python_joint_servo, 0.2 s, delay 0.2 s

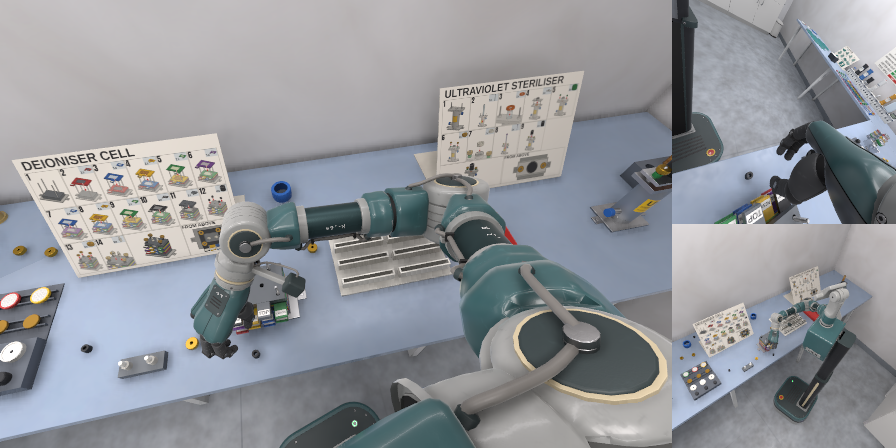R joints 53 33 -77 113 -96 68 133, 334 53 149, 1 -1 -100, -48 88 -1, 31, tips 15 24 124, 24 70 125, 6 70 125, -10 40 66, -22 39 60. Torso joints 808. Base. Head -27 55. Camera 117 -35 718, 51 -26 -82, -45 -89 0
arm.servo_j([0.917, 0.574, -1.338, 1.980, -1.674, 1.193, 2.316])
arm.gripper.move(0.031)
arm.move_thumb(0.015, 0.024, 0.124)
arm.move_index(0.024, 0.070, 0.125)
arm.move_middle(0.006, 0.070, 0.125)
arm.move_ring(-0.010, 0.040, 0.066)
arm.move_little(-0.022, 0.039, 0.060)
torso.move(0.808)
base.move(0.000, 0.000, 0.000)
head.move(-0.468, 0.961)

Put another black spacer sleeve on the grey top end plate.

arm.servo_j([0.837, 0.557, -1.405, 1.868, -1.729, 1.103, 2.198])
arm.gripper.move(0.030)
arm.move_little(-0.021, 0.039, 0.059)
